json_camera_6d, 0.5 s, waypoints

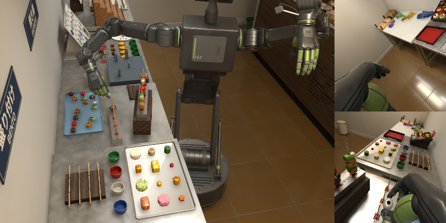R -297 -86 1627, 37 66 65, 20 62 -76, 14, tips 15 25 125, 15 64 126, 7 44 68, -10 41 61, -21 40 55. L 482 -181 1217, -3 78 63, 5 -63 78, 96, tips 15 12 123, 21 -106 124, 4 -106 125, -13 -107 122, -28 -104 102. Base. Camera 1161, 3 -78 -63
{"right": {"position": [-0.297, -0.086, 1.627], "rotation": [0.905, -0.413, -0.098, 0.203, 0.623, -0.755], "gripper": 0.014, "thumb": [0.015, 0.025, 0.125], "index": [0.015, 0.064, 0.126], "middle": [0.007, 0.044, 0.068], "ring": [-0.010, 0.041, 0.061], "little": [-0.021, 0.040, 0.055]}, "left": {"position": [0.482, -0.181, 1.217], "rotation": [-0.998, -0.058, 0.018, 0.050, -0.628, 0.777], "gripper": 0.096, "thumb": [0.015, 0.012, 0.123], "index": [0.021, -0.106, 0.124], "middle": [0.004, -0.106, 0.125], "ring": [-0.013, -0.107, 0.122], "little": [-0.028, -0.104, 0.102]}, "base": [0.000, 0.000, 0.000]}

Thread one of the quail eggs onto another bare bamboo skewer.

{"right": {"position": [-0.278, -0.081, 1.634], "rotation": [0.902, -0.424, -0.087, 0.220, 0.622, -0.752], "gripper": 0.000, "thumb": [0.015, 0.032, 0.124], "index": [0.016, 0.058, 0.125], "middle": [0.007, 0.044, 0.068], "ring": [-0.010, 0.040, 0.061], "little": [-0.021, 0.040, 0.055]}, "left": {"position": [0.482, -0.180, 1.217], "rotation": [-0.998, -0.057, 0.018, 0.050, -0.628, 0.776], "gripper": 0.096, "thumb": [0.015, 0.012, 0.123], "index": [0.021, -0.106, 0.124], "middle": [0.004, -0.106, 0.125], "ring": [-0.013, -0.107, 0.122], "little": [-0.028, -0.104, 0.102]}, "base": [0.000, 0.000, 0.000]}
